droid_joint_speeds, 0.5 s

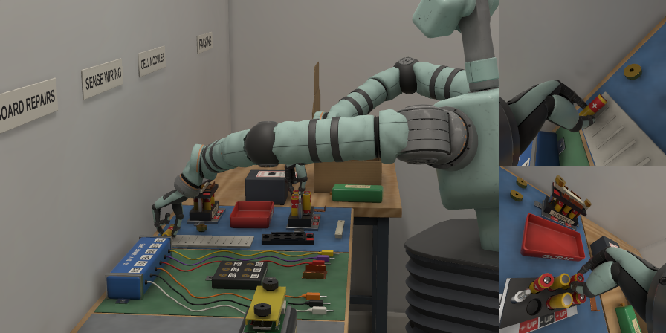R joints 107 38 -98 96 84 -83 126, 576 -41 76, -1 0 -100, 98 -20 -1, 6, tips 14 26 104, 14 52 105, 5 37 53. L joints 88 46 -87 56 78 -67 93, 721 290 25, 0 0 -100, -86 -51 0, 6, tips 13 -26 104, 14 -52 105, 5 -37 56. Torso joints 189. Base. Camera -609 1670 588, 60 -77 -21, -79 -61 -2

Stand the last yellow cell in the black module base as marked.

[0.00, 0.00, 0.00, 0.00, 0.00, 0.00, 0.00, 0.85, -0.002, -0.022, 0.004, -0.002, 0.022, 0.004, 0.000, 0.000, 0.000, 0.07, 0.37, 0.05, 0.59, 0.02, 0.18, 0.21, 1.00, 0.000, 0.000, 0.000, 0.000, 0.000, 0.000, 0.000, -0.002, -0.003, -0.003, 0.000, 0.000, 0.000]
